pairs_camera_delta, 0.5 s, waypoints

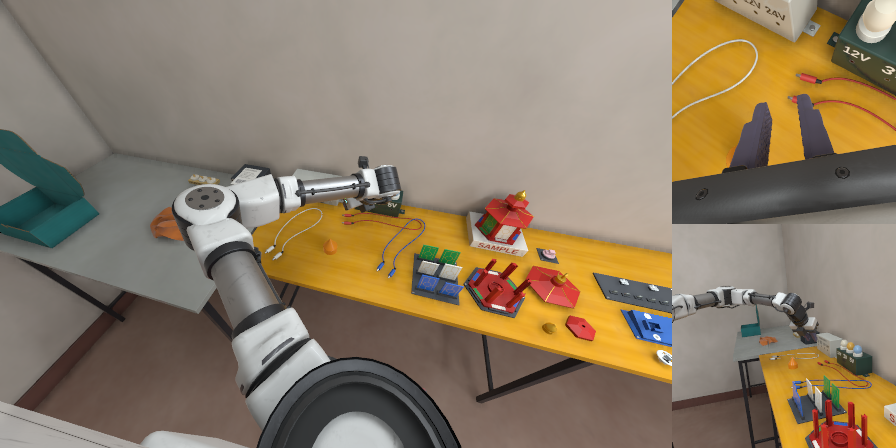R 47 -68 764, -28 12 95, 89 -34 31, 25. Camera 650, 0 -69 -72

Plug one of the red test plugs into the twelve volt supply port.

position x=+27 y=+17 z=+52 rotation rx=-5.0 ry=-22.1 rz=-30.4
